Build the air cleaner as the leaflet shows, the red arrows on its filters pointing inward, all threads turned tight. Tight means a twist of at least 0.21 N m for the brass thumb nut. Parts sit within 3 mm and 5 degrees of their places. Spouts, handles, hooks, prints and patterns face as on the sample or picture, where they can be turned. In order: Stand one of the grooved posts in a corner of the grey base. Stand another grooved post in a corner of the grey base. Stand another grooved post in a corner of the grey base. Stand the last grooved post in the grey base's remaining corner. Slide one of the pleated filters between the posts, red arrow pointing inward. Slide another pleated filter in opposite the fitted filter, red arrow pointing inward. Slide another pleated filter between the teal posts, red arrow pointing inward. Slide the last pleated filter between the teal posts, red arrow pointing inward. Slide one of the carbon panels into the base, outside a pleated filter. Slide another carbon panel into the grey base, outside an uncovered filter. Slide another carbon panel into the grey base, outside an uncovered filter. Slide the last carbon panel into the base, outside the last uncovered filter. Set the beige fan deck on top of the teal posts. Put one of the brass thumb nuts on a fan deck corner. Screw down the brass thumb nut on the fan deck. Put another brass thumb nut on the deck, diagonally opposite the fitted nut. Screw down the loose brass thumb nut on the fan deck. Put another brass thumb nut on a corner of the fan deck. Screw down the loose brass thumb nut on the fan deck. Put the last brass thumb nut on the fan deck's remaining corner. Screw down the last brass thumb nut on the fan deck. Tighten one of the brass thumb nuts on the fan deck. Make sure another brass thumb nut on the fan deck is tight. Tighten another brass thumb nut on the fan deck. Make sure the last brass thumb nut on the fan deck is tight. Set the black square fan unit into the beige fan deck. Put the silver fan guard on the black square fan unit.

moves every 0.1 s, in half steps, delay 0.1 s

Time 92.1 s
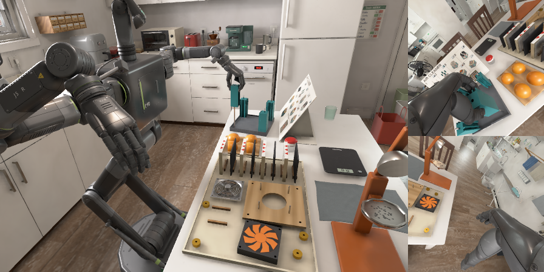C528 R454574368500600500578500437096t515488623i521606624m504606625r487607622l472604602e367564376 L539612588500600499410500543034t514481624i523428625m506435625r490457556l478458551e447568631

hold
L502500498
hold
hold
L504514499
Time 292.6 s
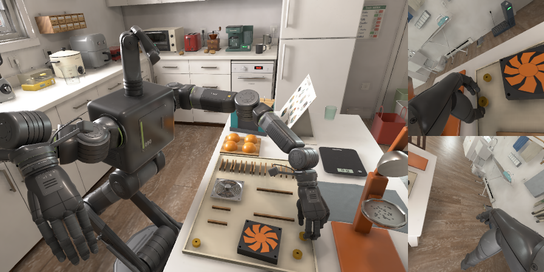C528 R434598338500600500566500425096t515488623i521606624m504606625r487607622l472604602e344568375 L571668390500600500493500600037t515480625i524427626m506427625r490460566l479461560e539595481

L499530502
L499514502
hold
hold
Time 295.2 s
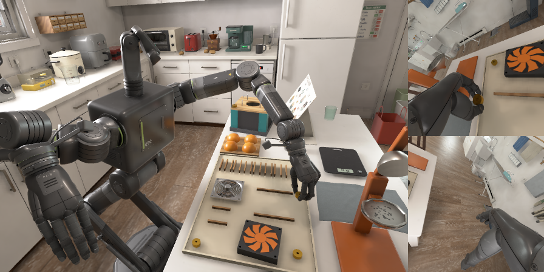C528 R434598338500600500566500425096t515488623i521606624m504606625r487607622l472604602e344569376 L574651419501600499467501594020t515472625i524437626m506437625r490459557l479459552e543571510

hold
Lr500498499
hold
hold
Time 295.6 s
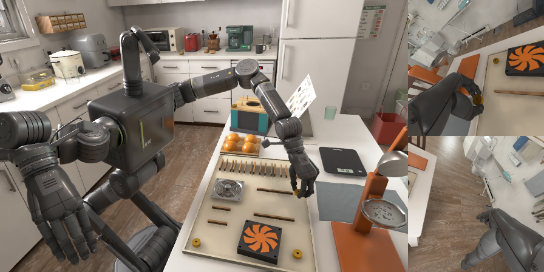C528 R434598338500600500566500425096t515488623i521606624m504606625r487607622l472604602e344568376 L574651419501600500466500594020t515472625i524437626m506437625r490457556l478458551e543571510

L505492536500484500500e498480527
L509486570499468502500e491466555
L512482591499460502500e491472572
L509482592500460500500e491486578
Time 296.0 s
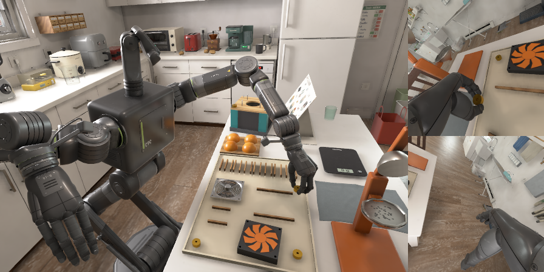C528 R434597338500600500566500425096t515488623i521606624m504606625r487607622l472604602e344568375 L575650428500600500453500588020t515472625i524437626m506437625r490457556l478458551e542566519

L508486589500460500500e492506587
L511484588500460500500e490518591
L511484586500460500500t503484496e490532586
L511484588500460500500e485532582
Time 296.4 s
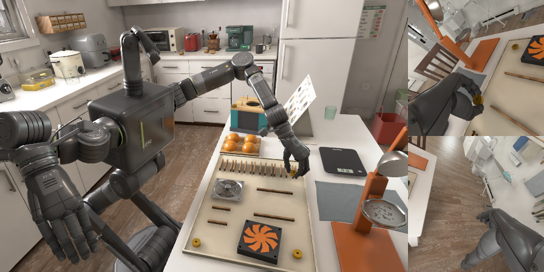C528 R434597338500600500566500425096t515488623i521606624m504606625r487607622l472604602e344568376 L578646448501600499428501569020t515472625i524437626m506437625r490457556l478458551e540569536

L510484590499458502500e480526578
L511484588501460503500e478520567
L511484588502460501500e477524564
L511486588502460501500e474520561
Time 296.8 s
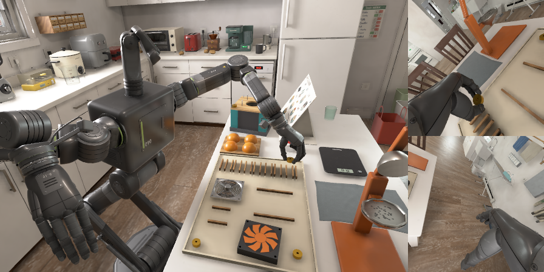C528 R434597338500600500566500425096t515488623i521606624m504606625r487607622l472604602e344568376 L580643466500600499411501546020t516472625i524437626m506437625r490457556l478458551e536575551

L511484588500460500500e471508553
L511486586500460500500
L511486586502460501500
L511482588502460501500
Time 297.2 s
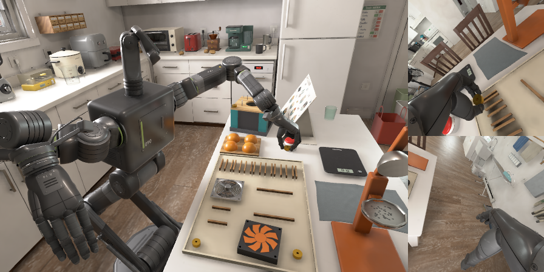C528 R434597338500600500566500425096t515488623i521606624m504606625r487607622l472604602e344568376 L582640484501600499402501519020t516472625i524437626m506437625r490457556l478458551e530577562

L511484588499460502500
L510484585499460502500
L511484586502460501500
L511484588502458501500
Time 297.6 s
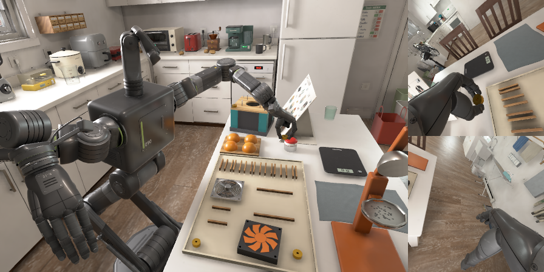C528 R434597338500600500566500425096t515488623i521606624m504606625r487607622l472604602e344568376 L584637502500600499400500490020t516472625i524437626m506437625r490457556l478458551e524580571

L511486586500458500500e471508530
L511486586500460500500
L511484586502460501500
L511484588502460501500
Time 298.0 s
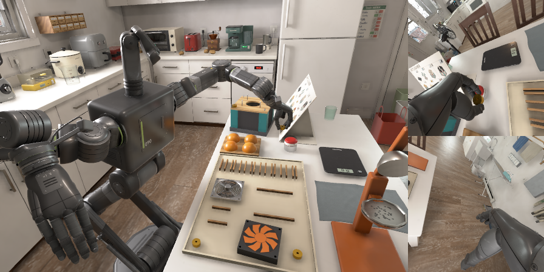C528 R434597338500600500566500425096t515488623i521606624m504606625r487607622l472604602e344568376 L586634520500600499407500462020t516472625i524437626m506437625r490457556l478458551e518583576

L511484586502460501500
L511484586500460500500
L510484583500460500500
L511484586500458500500t501484495m499506498
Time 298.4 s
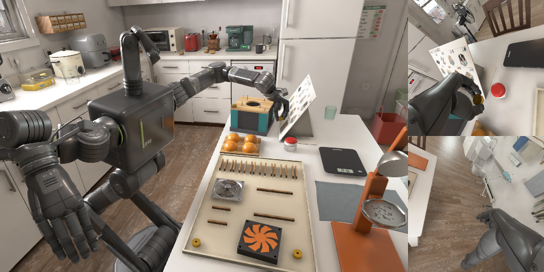C528 R434597338500600500566500425096t515488623i521606624m504606625r487607622l472604602e344568376 L588631535501600499420500440020t516472625i524437626m506437625r490457556l478458551e514586580

L511486586502460501500
L511486586502460501500
L511484586502460501500
L511484586501460503500
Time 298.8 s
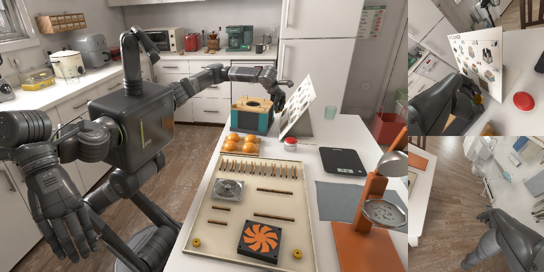C528 R434597338500600500566500425096t515488623i521606624m504606625r487607622l472604602e344568376 L590628553501600499440500420020t515471624i524437626m506436625r490457556l478458551e512587582

L511484586500458500500
L511484586500458500500
L511484586502460501500
L511482586502460501500
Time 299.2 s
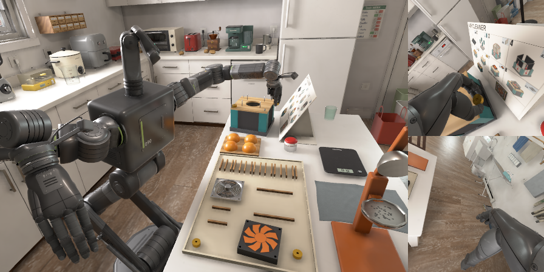C528 R434597338500600500566500425096t515488623i521606624m504606625r487607622l472604602e344568376 L592625571500600499465499406020t515471624i524437626m505436625r490457556l478458551e512587581

L511484588502460501500e511484487
L512484591500460500500e517480485
L513484599502464501500e516478481
L514490606503468499500e523482479
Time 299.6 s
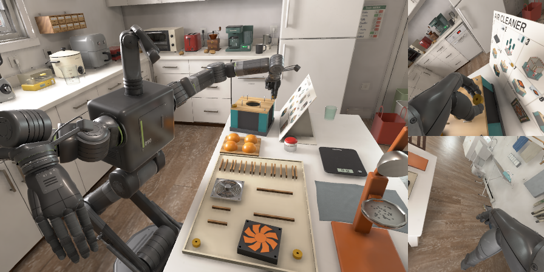C528 R434597338500600500566500425096t515488623i521606624m504606625r487607622l472604602e344568375 L594622590500600498493498400020t515471624i524437626m505436625r490457556l478458551e515584579

L515498605503476499500e524484477
L513510589501484498500
L509522555
L504530523502498501500
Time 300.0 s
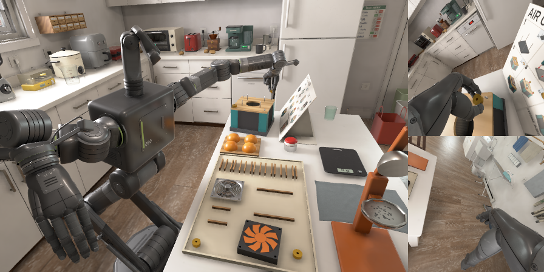C528 R434597338500600500566500425096t515488623i521606624m504606625r487607622l472604602e344568376 L596623610500600499508499400020t515471624i524437626m505436625r490457556l478458551e520582575

L503522503
hold
hold
hold
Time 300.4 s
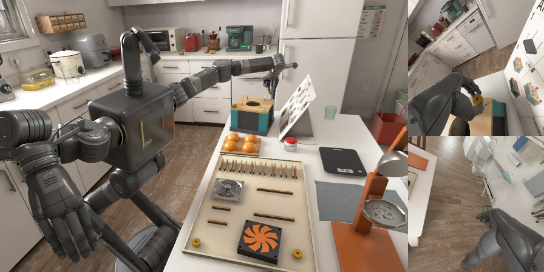C528 R434597338500600500566500425096t515488623i521606624m504606625r487607622l472604602e344568376 L597627611500600499508499400020t515471624i524437626m505436625r490457556l478458551e520582574

hold
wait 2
L500498494
hold
hold
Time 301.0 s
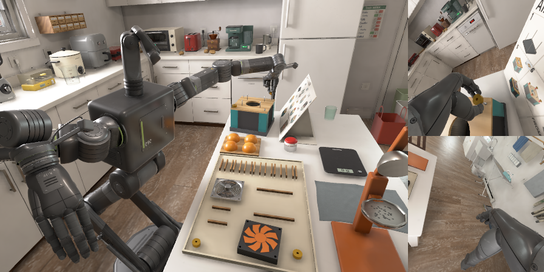C528 R434597338500600500566500425096t515488623i521606624m504606625r487607622l472604602e344568376 L596627611500600499508499400020t515471624i524437626m505436625r490457556l478458551e520582574

hold
L500506494501498498500
L499514491
L498518493
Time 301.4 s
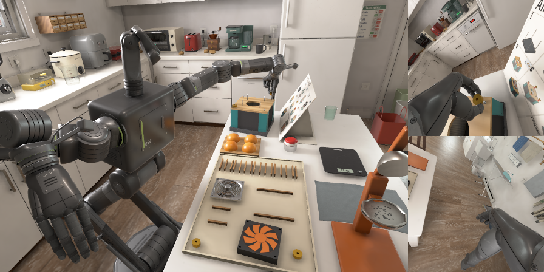C528 R434597338500600500566500425096t515488623i521606624m504606625r487607622l472604602e344568376 L596629610501600500509500400020t515471624i524437626m505436625r490457556l478458551e519583575

L500514496
L500508496
hold
hold
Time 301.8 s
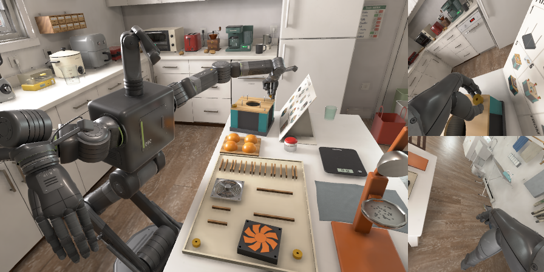C528 R434597338500600500566500425096t515488623i521606624m504606625r487607622l472604602e344568376 L596631610501600500509500400020t515471624i524437626m505436625r490457556l478458551e519584575

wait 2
L501498498502500501500
L500500500
L500502500501500503500
L500506500
L501508498
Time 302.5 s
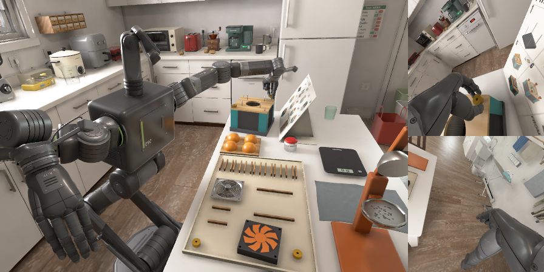C528 R434597339500600500566500425096t515488623i521606624m504606625r487607622l472604602e344568376 L596632610500600500509500400020t515471624i524437626m505436625r490457556l478458551e520584575

L501510498
L501510498
L499510497
L499506497
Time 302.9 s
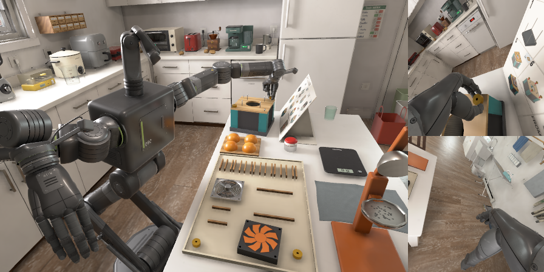C528 R434597339500600500566500425096t515488623i521606624m504606625r487607622l472604602e344568376 L596634610499600500509500400020t515471624i524437626m505436625r490457556l478458551e520585575

L501496498
L501496498
hold
hold
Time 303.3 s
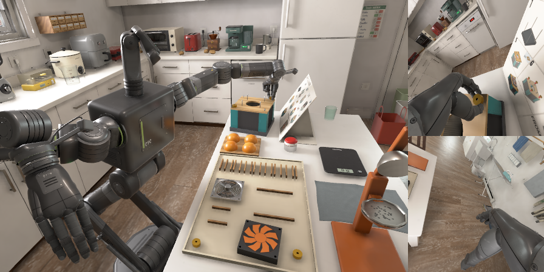C528 R434597338500600500566500425096t515488623i521606624m504606625r487607622l472604602e344568376 L596634610499600500509500400020t515471624i524437626m505436625r490457556l478458551e520584575

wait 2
L499498497500528500500
L499498497500556500500
L499498497498582499500
L499498497500592500500t500485496i499511497
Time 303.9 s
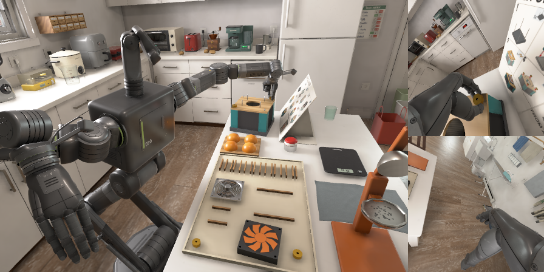C528 R434597338500600500566500425096t515488623i521606624m504606625r487607622l472604602e344568376 L596634610499600500484500401019t516471624i524436626m505437625r490457556l478458551e511589582

L499498497500582500500
L501498498500560500500
L501498496500532500500
hold
